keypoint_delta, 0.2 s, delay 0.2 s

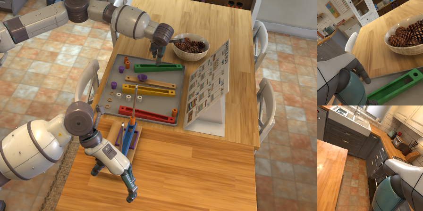R -12 1057 832, 0 100 0, 85 0 -52, 119, tips 21 -14 152, 30 130 154, 6 130 155. L 142 1273 1830, 0 100 0, 24 0 -97, 29, tips 21 -24 153, 22 -92 154, 9 -55 93. Base. Camera 1345, 8 65 75, 99 -12 0

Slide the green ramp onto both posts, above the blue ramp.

R500500499500501501500501501t500500500 L497522497498500503500500495t500501500i500500500m500500500 B500500500
